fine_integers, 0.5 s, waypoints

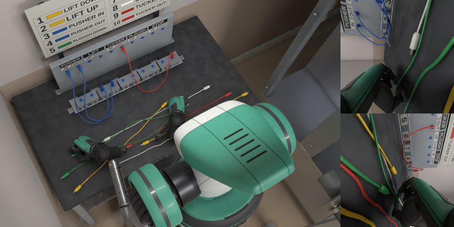R 365 -158 11, 2 -67 -74, 100 -5 7, 1, tips 16 34 107, 19 57 108, 7 44 66, -10 40 59, -21 40 54. L 398 341 10, 6 66 -74, -100 8 -1, 1, tips 18 -34 107, 18 -57 108, 7 -44 68, -10 -41 60, -21 -40 54. Base. Camera -141 326 1492, 31 -26 -91, -51 -86 7
36494,-15793,1106,18427,17104,-6434,137,1646,3435,10668,1899,5741,10811,662,4403,6615,-963,4014,5910,-2145,4041,5360,39767,34128,1031,-17144,18510,6467,128,1815,-3433,10713,1835,-5747,10815,663,-4374,6753,-972,-4055,5978,-2092,-3978,5409,0,0,0

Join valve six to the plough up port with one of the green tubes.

36626,-15113,3171,18424,17099,-6427,5,1846,4636,9972,2036,4634,10121,663,4504,6276,-1059,4203,5606,-2152,4175,5094,39727,33576,3104,-17139,18501,6487,0,1817,-4532,10013,2043,-4646,10215,663,-4376,6354,-970,-4163,5649,-2107,-4082,5141,1,-1,-1
